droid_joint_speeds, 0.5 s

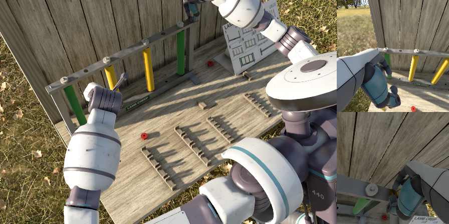R joints 100 33 -48 88 40 -98 49, 896 -213 388, 0 0 -100, 97 -26 0, 8, tips 24 36 134, 27 75 136, 9 56 79. L joints 108 86 -63 127 73 -67 79, 641 361 434, 20 -42 -88, -91 -42 0, 22, tips 24 -28 134, 25 -87 135, 9 -54 93. Torso joints 424. Base. Camera -106 581 1326, 51 -32 -80, -57 -82 -4

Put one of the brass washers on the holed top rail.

[-0.02, 0.00, 0.00, 0.01, -0.01, 0.01, 0.00, 1.00, 0.000, 0.000, 0.000, 0.000, 0.000, 0.000, 0.000, 0.000, 0.000, 0.00, 0.00, 0.00, 0.00, 0.00, 0.00, 0.00, 0.82, 0.000, 0.000, 0.000, 0.000, 0.000, 0.000, 0.000, 0.000, 0.000, 0.000, 0.000, 0.000, 0.000]
